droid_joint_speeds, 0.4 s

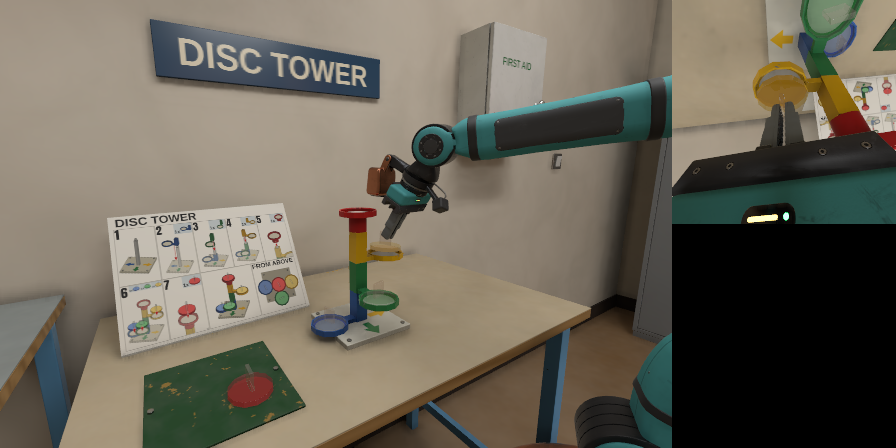R joints -39 -24 120 -4 54 15, 425 279 210, 42 26 -87, -44 89 6, 5. Camera -235 631 369, 93 -31 -18, -32 -95 -2

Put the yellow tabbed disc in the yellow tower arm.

[0.00, 0.00, 0.04, 0.00, -0.04, 0.00, 1.00]
